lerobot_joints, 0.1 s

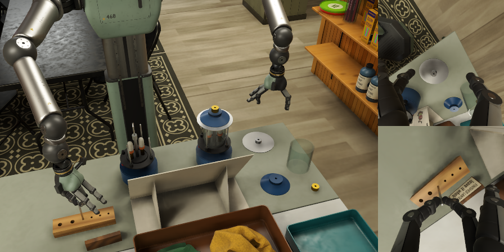R joints 84 27 -121 53 -53 16 69, 661 -289 125, 6 8 -99, 57 81 10, 1, tips 0 -10 146, 23 90 139, 0 9 148, -23 89 140. L joints 96 86 -124 96 -61 -3 -29, 378 560 158, 1 0 -100, 62 78 1, 106, tips 0 63 145, 23 -102 129, 0 -61 147, -23 -101 131. Torso joints 898. Base. Camera 1596 -135 1146, -75 20 -63, 27 96 -2
{"right_j1.pos": 83.6, "right_j2.pos": 26.9, "right_j3.pos": -120.6, "right_j4.pos": 53.4, "right_j5.pos": -53.1, "right_j6.pos": 16.5, "right_j7.pos": 68.7, "right_grip.pos": 1, "right_thumb_x.pos": 0.0, "right_thumb_y.pos": -9.5, "right_thumb_z.pos": 145.6, "right_index_x.pos": 23.0, "right_index_y.pos": 90.5, "right_index_z.pos": 139.0, "right_middle_x.pos": 0.0, "right_middle_y.pos": 9.3, "right_middle_z.pos": 147.6, "right_ring_x.pos": -23.0, "right_ring_y.pos": 88.6, "right_ring_z.pos": 139.9, "left_j1.pos": 95.9, "left_j2.pos": 85.8, "left_j3.pos": -124.2, "left_j4.pos": 96.5, "left_j5.pos": -61.0, "left_j6.pos": -2.8, "left_j7.pos": -28.5, "left_grip.pos": 84, "left_thumb_x.pos": 0.0, "left_thumb_y.pos": 62.5, "left_thumb_z.pos": 145.2, "left_index_x.pos": 23.0, "left_index_y.pos": -102.1, "left_index_z.pos": 129.4, "left_middle_x.pos": 0.0, "left_middle_y.pos": -61.3, "left_middle_z.pos": 146.6, "left_ring_x.pos": -23.0, "left_ring_y.pos": -100.7, "left_ring_z.pos": 130.9, "t1.pos": 897.9, "forward.pos": 0.0, "left.pos": 0.0, "turn_left.pos": 0.0}

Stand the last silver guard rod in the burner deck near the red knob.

{"right_j1.pos": 87.5, "right_j2.pos": 30.1, "right_j3.pos": -119.8, "right_j4.pos": 60.2, "right_j5.pos": -55.9, "right_j6.pos": 15.1, "right_j7.pos": 67.8, "right_grip.pos": 0, "right_thumb_x.pos": 0.0, "right_thumb_y.pos": -2.3, "right_thumb_z.pos": 142.8, "right_index_x.pos": 23.0, "right_index_y.pos": 91.1, "right_index_z.pos": 138.6, "right_middle_x.pos": 0.0, "right_middle_y.pos": -2.4, "right_middle_z.pos": 142.7, "right_ring_x.pos": -23.0, "right_ring_y.pos": 85.3, "right_ring_z.pos": 141.4, "left_j1.pos": 95.9, "left_j2.pos": 85.8, "left_j3.pos": -124.2, "left_j4.pos": 96.6, "left_j5.pos": -61.0, "left_j6.pos": -2.9, "left_j7.pos": -28.5, "left_grip.pos": 84, "left_thumb_x.pos": 0.0, "left_thumb_y.pos": 62.4, "left_thumb_z.pos": 145.3, "left_index_x.pos": 23.0, "left_index_y.pos": -101.9, "left_index_z.pos": 129.1, "left_middle_x.pos": 0.0, "left_middle_y.pos": -61.2, "left_middle_z.pos": 146.7, "left_ring_x.pos": -23.0, "left_ring_y.pos": -103.4, "left_ring_z.pos": 128.3, "t1.pos": 897.9, "forward.pos": 0.2, "left.pos": -0.1, "turn_left.pos": 0.0}
